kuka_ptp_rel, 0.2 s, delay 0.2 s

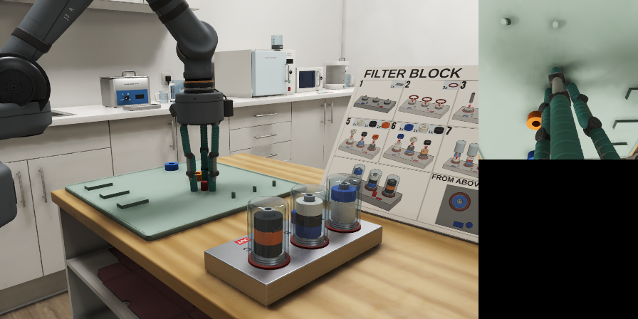R joints -27 37 29 114 -12 43 23, 535 5 23, 1 -1 -100, -70 -71 0, 30. Torso joints 719. Base. Camera 40 -687 267, 64 74 -22, 75 -66 -2

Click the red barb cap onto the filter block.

PTP_REL {A1 0.06, A2 0.00, A3 0.05, A4 -0.03, A5 0.02, A6 -0.03, A7 -0.06}
GRIP(16.4)
